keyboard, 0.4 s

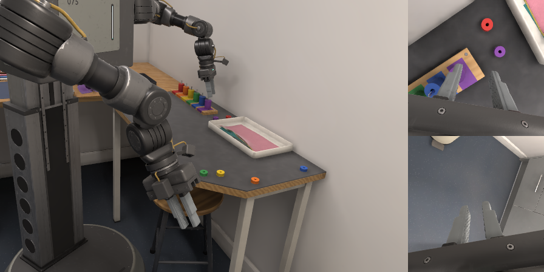R 14 473 623, 48 85 -22, 77 -53 -35, 21. L 80 459 1567, 25 97 -6, -27 1 -96, 43. Base. Camera 563, 4 40 92, 100 -10 0

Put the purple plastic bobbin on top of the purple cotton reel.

L> d21 f28 s48 q1
